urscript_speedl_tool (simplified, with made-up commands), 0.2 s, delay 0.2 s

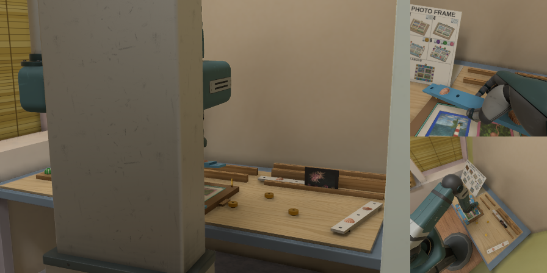R -67 359 1442, -41 84 34, 64 1 77, 18, tips 15 24 124, 15 67 125, 7 45 63. Base. Camera 1259, 0 19 98, 100 1 0

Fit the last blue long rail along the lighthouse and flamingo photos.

speedl(in_tool([0.002, 0.000, 0.004, 0.00, 0.00, 0.00]), a=5)
rq_move(248)
set_thumb([0.000, 0.000, 0.000])
set_index([0.000, 0.000, 0.000])
set_middle([0.000, 0.000, 0.000])
set_base([0.000, 0.000, 0.00])
